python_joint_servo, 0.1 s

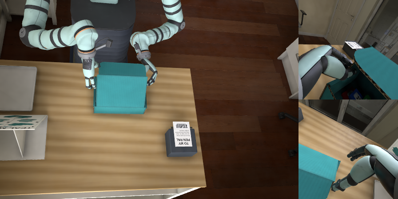R joints 67 25 -29 105 102 -148 138, 517 -41 223, -18 30 -94, 94 -23 -25, 75, tips 13 -4 105, 18 83 106, 3 83 106. L joints 14 30 -37 128 -13 -92 173, 485 182 113, 87 -37 -32, -38 -93 4, 0, tips 15 -31 104, 18 -44 106, 4 -43 105. Torso joints 208. Base. Camera 1066 -64 1221, -40 21 -89, 7 98 19
right.servo_j([1.166, 0.429, -0.498, 1.834, 1.779, -2.589, 2.411])
right.gripper.move(0.075)
right.move_thumb(0.013, -0.004, 0.105)
right.move_index(0.018, 0.083, 0.106)
right.move_middle(0.003, 0.083, 0.106)
left.servo_j([0.236, 0.530, -0.644, 2.235, -0.222, -1.603, 3.012])
left.gripper.move(0.000)
left.move_thumb(0.015, -0.031, 0.104)
left.move_index(0.018, -0.044, 0.106)
left.move_middle(0.004, -0.043, 0.105)
torso.move(0.208)
base.move(0.000, 0.000, 0.000)

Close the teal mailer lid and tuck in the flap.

right.servo_j([1.282, 0.416, -0.629, 1.732, 1.809, -2.506, 2.314])
right.move_thumb(0.013, -0.005, 0.105)
left.servo_j([0.237, 0.532, -0.643, 2.236, -0.217, -1.600, 3.010])
left.gripper.move(0.001)
left.move_thumb(0.014, -0.041, 0.100)
left.move_index(0.017, -0.036, 0.103)
left.move_middle(0.004, -0.040, 0.104)
